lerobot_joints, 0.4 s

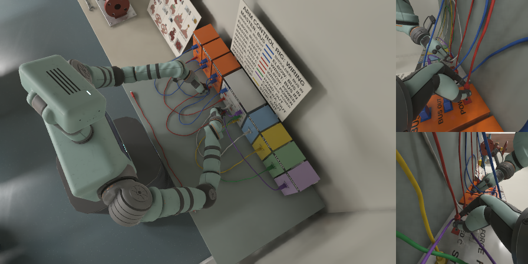R joints 44 24 -63 77 33 -26 -30, 540 9 866, 75 3 -66, -3 100 0, 2, tips 12 29 105, 13 49 105, 6 38 53. L joints 21 25 -20 83 77 -51 -87, 538 162 865, 71 -2 -70, 2 100 0, 3, tips 13 -27 104, 13 -48 105, 6 -37 56. Torso joints 347. Base. Camera 182 -370 2058, 16 28 -95, 88 -48 1
{"right_j1.pos": 43.8, "right_j2.pos": 24.0, "right_j3.pos": -62.6, "right_j4.pos": 77.0, "right_j5.pos": 33.1, "right_j6.pos": -25.7, "right_j7.pos": -30.2, "right_grip.pos": 3, "right_thumb_x.pos": 12.4, "right_thumb_y.pos": 28.8, "right_thumb_z.pos": 104.6, "right_index_x.pos": 13.3, "right_index_y.pos": 49.1, "right_index_z.pos": 104.9, "right_middle_x.pos": 5.6, "right_middle_y.pos": 38.0, "right_middle_z.pos": 52.5, "left_j1.pos": 20.7, "left_j2.pos": 25.3, "left_j3.pos": -20.2, "left_j4.pos": 83.0, "left_j5.pos": 76.5, "left_j6.pos": -51.2, "left_j7.pos": -86.9, "left_grip.pos": 4, "left_thumb_x.pos": 12.5, "left_thumb_y.pos": -26.8, "left_thumb_z.pos": 104.1, "left_index_x.pos": 13.4, "left_index_y.pos": -48.3, "left_index_z.pos": 105.4, "left_middle_x.pos": 5.7, "left_middle_y.pos": -37.5, "left_middle_z.pos": 55.7, "t1.pos": 346.5, "forward.pos": 0.0, "left.pos": 0.0, "turn_left.pos": 0.0}

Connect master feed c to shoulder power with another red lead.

{"right_j1.pos": 44.7, "right_j2.pos": 21.6, "right_j3.pos": -61.4, "right_j4.pos": 72.6, "right_j5.pos": 32.8, "right_j6.pos": -25.6, "right_j7.pos": -29.3, "right_grip.pos": 0, "right_thumb_x.pos": 13.3, "right_thumb_y.pos": 39.5, "right_thumb_z.pos": 101.3, "right_index_x.pos": 14.7, "right_index_y.pos": 39.4, "right_index_z.pos": 101.4, "right_middle_x.pos": 5.6, "right_middle_y.pos": 38.0, "right_middle_z.pos": 52.4, "left_j1.pos": 22.6, "left_j2.pos": 24.1, "left_j3.pos": -20.1, "left_j4.pos": 80.4, "left_j5.pos": 73.4, "left_j6.pos": -50.3, "left_j7.pos": -84.1, "left_grip.pos": 0, "left_thumb_x.pos": 13.3, "left_thumb_y.pos": -31.8, "left_thumb_z.pos": 102.9, "left_index_x.pos": 14.0, "left_index_y.pos": -43.2, "left_index_z.pos": 103.9, "left_middle_x.pos": 5.7, "left_middle_y.pos": -37.5, "left_middle_z.pos": 55.8, "t1.pos": 346.5, "forward.pos": 0.0, "left.pos": 0.0, "turn_left.pos": 0.0}
